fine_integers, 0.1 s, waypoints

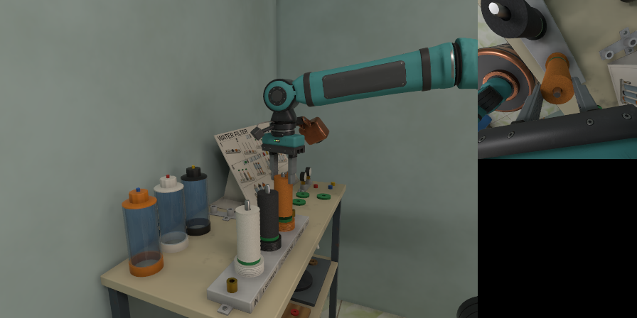R 559 134 174, 0 0 -100, 100 -8 0, 48. Camera 119 827 421, 64 -74 -23, -76 -65 -3
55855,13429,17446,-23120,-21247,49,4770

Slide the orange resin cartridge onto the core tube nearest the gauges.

55835,13432,16630,-23135,-21253,43,3790
